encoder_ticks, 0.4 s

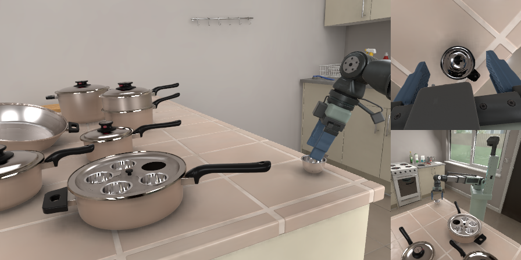R joints -44 103 107 148 19 -88 -49, 574 594 977, -4 40 -91, 100 8 -1, 94. Camera -192 602 1233, 89 38 -26, 38 -92 -6
1553,3225,107,148,2260,1044,1490,94

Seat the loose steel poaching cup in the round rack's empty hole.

1549,3221,108,149,2253,1049,1490,85
